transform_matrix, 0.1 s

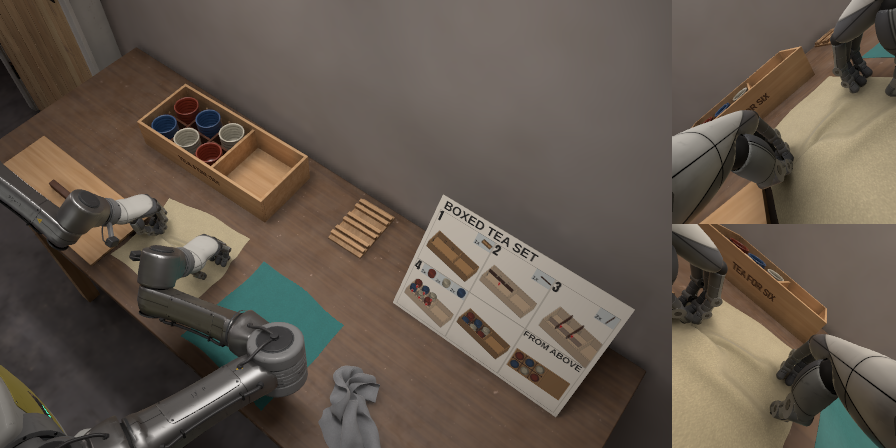R 577 57 18, 7 1 -100, 99 16 7, 32, tips 15 27 135, 25 75 136, 6 75 136, -11 75 131. L 563 238 14, 8 -1 -100, -99 8 -8, 0, tips 19 -51 131, 24 -61 134, 6 -60 134, -11 -59 132. Base. Camera 220 -686 1300, 42 38 -83, 65 -76 -2
right matrix: -0.156 0.985 0.070 0.577 0.988 0.156 0.013 0.057 0.002 0.072 -0.997 0.018; gripper: 0.032; thumb: 0.015 0.027 0.135; index: 0.025 0.075 0.136; middle: 0.006 0.075 0.136; ring: -0.011 0.075 0.131
left matrix: -0.082 -0.993 0.079 0.563 -0.997 0.081 -0.009 0.238 0.002 -0.080 -0.997 0.014; gripper: 0.000; thumb: 0.019 -0.051 0.131; index: 0.024 -0.061 0.134; middle: 0.006 -0.060 0.134; ring: -0.011 -0.059 0.132
base: 0.000 0.000 0.000

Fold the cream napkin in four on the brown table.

right matrix: -0.155 0.985 0.075 0.576 0.988 0.155 0.013 0.057 0.001 0.076 -0.997 0.012; gripper: 0.036; thumb: 0.014 0.022 0.136; index: 0.025 0.076 0.135
left matrix: -0.083 -0.994 0.076 0.563 -0.997 0.082 -0.008 0.238 0.002 -0.076 -0.997 0.012; thumb: 0.019 -0.060 0.127; index: 0.023 -0.052 0.131; middle: 0.006 -0.058 0.133; ring: -0.011 -0.058 0.132
